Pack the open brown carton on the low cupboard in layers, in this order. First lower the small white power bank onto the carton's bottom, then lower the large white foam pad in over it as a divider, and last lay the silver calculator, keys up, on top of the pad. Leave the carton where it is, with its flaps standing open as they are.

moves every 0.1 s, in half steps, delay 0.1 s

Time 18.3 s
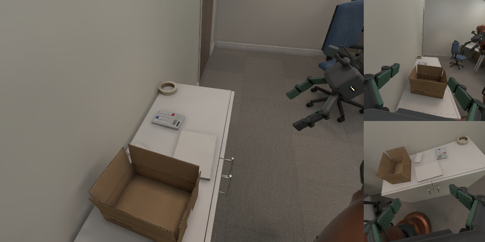C544 R578610372438578511523505597138e677618389 L443597271522522595594521474138e490643182

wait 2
R497500499
R496502500498500501500
R490506499e491508508
R484508500497500502500e484512512
R478510499494498501500e476516519
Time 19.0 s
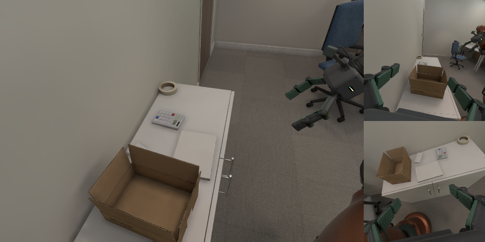C544 R578610373438578510523506597138e677618389 L443597271522522595594521474138e490643182

R472512500492498502500e472516519
R467514499490498503500e468520521
R461518497490498503500e464524526
R456520496490498503500e456524528
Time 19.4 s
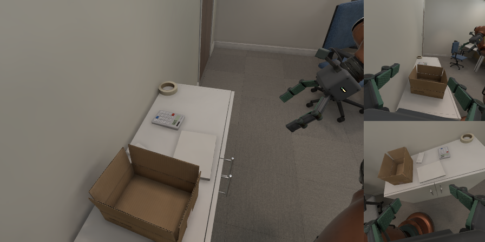C544 R573612373437577507522510597138e673621392 L443597270522522595594521474138e490643182

R449522493489496502500e450524530 Le497504502
R444522492489496502500e447524532
R438524490488496503500e440520531
R435526488488496503500e435522532
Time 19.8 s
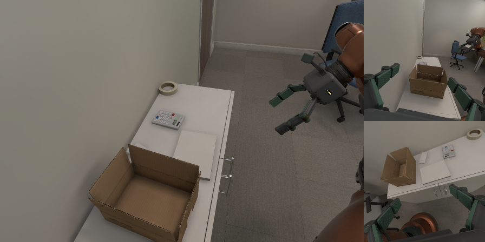C544 R566615372436577501520515597138e666624396 L443597271522522595594521474138e489644182

R430526484489496502500e432520534
R425526480489496502500e423518534
R422526474491496501500e417516536
R420526471493496500500e414510535
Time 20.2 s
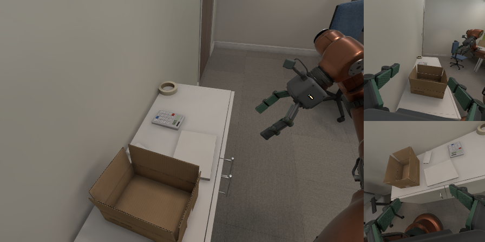C544 R555619370436576495518521596138e656627401 L443597271522522595594521474138e490644182

R419526469495496499500e413504533
R418526468495496499500e412498529
R418526465496496498500e414492528
R417526463e412488524
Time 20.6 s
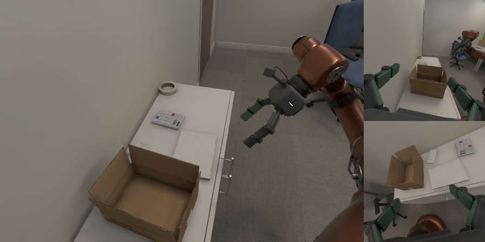C544 R543623365437577491517524596138e643627407 L443597271522522595594521474138e490644183

R420526464502498499500e413482522
R423526464503500498500e414476519
R424524466e416472515 L502498499
R426524470506502499500e419464513
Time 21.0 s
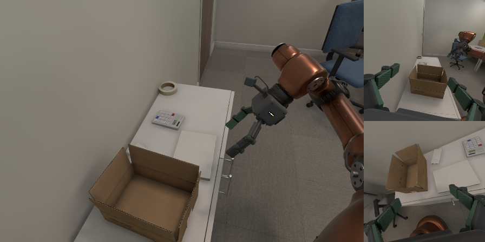C544 R531628360438578491516524596138e630624410 L443597271522522595594521474138e490644183

R429524475508502498500e426462512
R432522480509504499500e430458507
R437520484511506498500e437452507
R441520491512508500500
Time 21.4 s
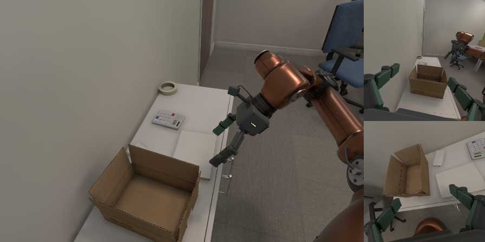C544 R520631356439579495518520596138e619618412 L443597271522522595594521474138e490644182

R443518499513510502500e449448500
R448516506513512502500e455448499
R452514513514512503500e463446496
R457512518514514503500e472440496 Le500500500
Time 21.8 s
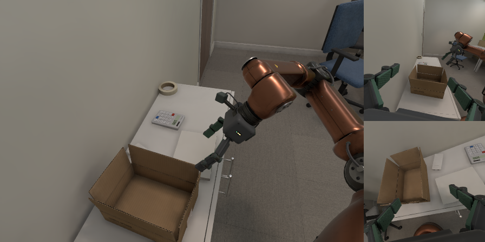C544 R511634356440580504523513596138e610610413 L443597271522522595594521474138e490644182

R462510525512514504500e481440492
R466506532512516504500e489440493
R469504537512516504500e493442492
R473502541513516506500e498446492
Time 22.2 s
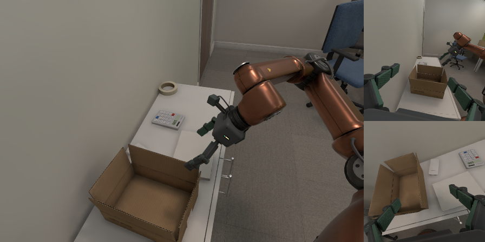C544 R505636360439578514530507595138e606601412 L443597271522522595594521474138e490643182

R476500545511518507500e502448492
R479498547510518508500e506450490
R485496549510518508500e508454490
R488496549509516507500e511460491
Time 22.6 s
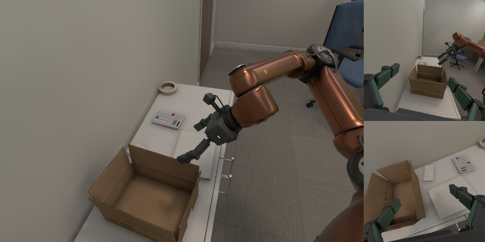C544 R502636366438575524539502592138e605594411 L443597271522522595594521474138e490644182

R489494548509516507500e513466495
R493494546507514508500e511470491
R496494544506514506500e512472493
R497494541504514507500e516476495
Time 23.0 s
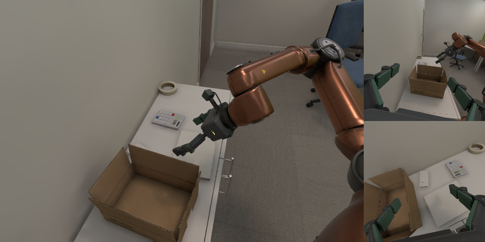C544 R500636374438572532546500589138e607588409 L443597271522522595594521474138e490644182

R497494539504512507500e513480495
R500496535503510505500e513484495
R501496532503510505500e511486496
R502496527502508503500e509488495
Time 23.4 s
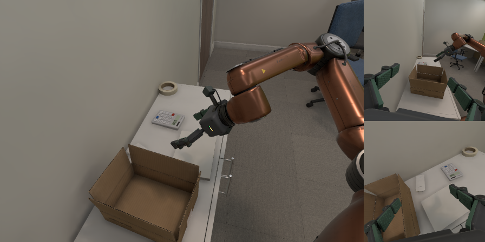C544 R499635379438569537551500586138e609585409 L443597271522522595594521474138e490643182

R500496523502508503500e508490498
R501496518
R501498513502504503500
R501498509
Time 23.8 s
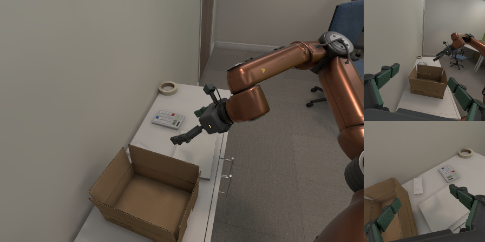C544 R500634383438568540555500584138e610583408 L443597271522522595594521474138e490644183

hold
hold
hold
hold
R480512505495502491460
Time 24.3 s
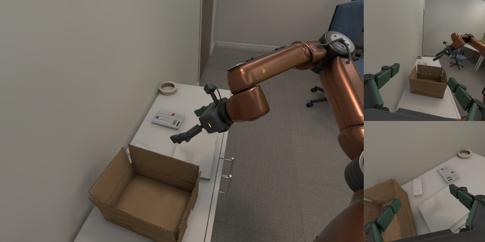C544 R500634384438567541555500583138e611583408 L443597271522522595594521474138e490644183

R458526511489504481460
R427544518480504470460
R407556523475506462460
R394564526470506457460e364534490
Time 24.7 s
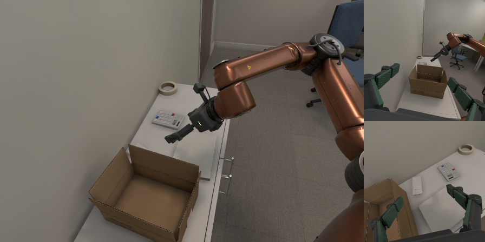C544 R493638386445575538557500582123e604584408 L443597270522522595594521474138e490644182

R391566528469506456466e353538480
R390570526467506457500e352536470
R390570526468506458500e347544458
R391576528468508458500
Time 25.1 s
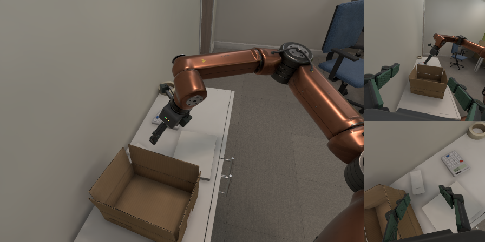C544 R477648390466591525559500581086e583590407 L443597271522522595594521474138e490644182

R394580526469506460500
R405596524473506463500
R416608520477504469500
R441606514485504479500
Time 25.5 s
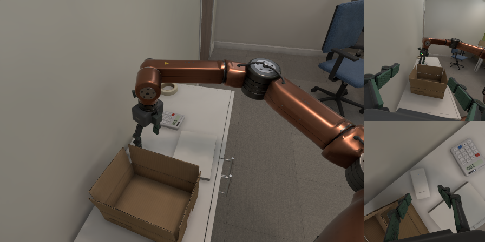C544 R461660394487599510562500579084e559598398 L443597271521522595594521474138e490643182

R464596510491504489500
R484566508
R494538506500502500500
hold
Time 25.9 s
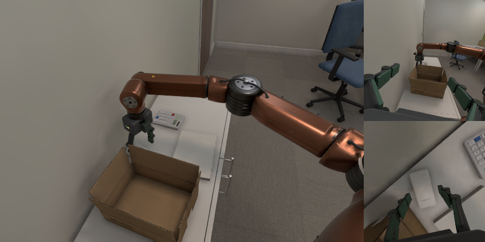C544 R455673395495600504563500578084e546607389 L443597271522522595594521474138e490643182

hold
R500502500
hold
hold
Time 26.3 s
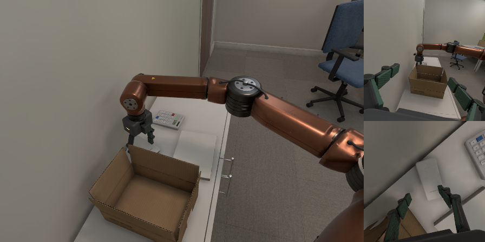C544 R455675395495600504563500578084e545608388 L443597270522522595594521474138e490643182

R498502527500498500500
R495508550500496500500
R495526561500494500500
R496544551
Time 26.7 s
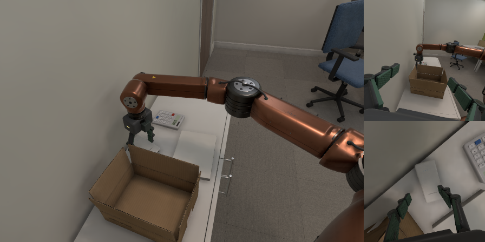C544 R454676399495600504562500578084e545608388 L443597270522522595594521474138e490643182

R497552534
R497548518
R499532505
R499518503
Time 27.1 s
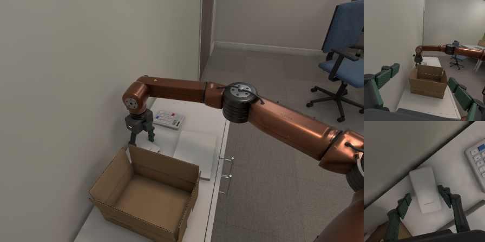C544 R454682405495600504561500579084e543612386 L443597271522522595594521474138e490643182

hold
R500500500500500500473
hold
hold
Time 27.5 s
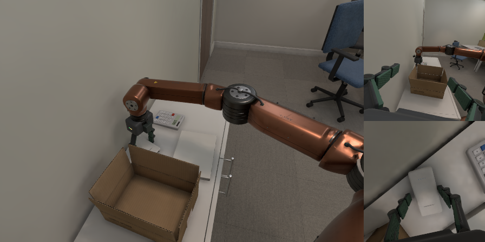C544 R454685405495600504561500579081e543613386 L443597271522522595594521474138e490643182

hold
hold
hold
hold
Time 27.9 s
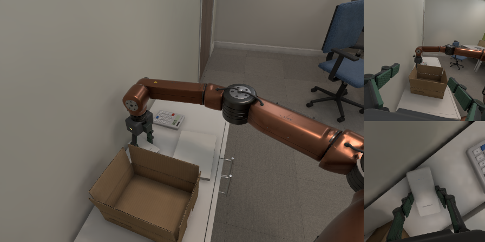C544 R454684405495600504561500579067e542613386 L443597271522522595594521474138e490643182

hold
R502470499
R502440499
R502398496501498502500
R504368491
R505352481500494500500
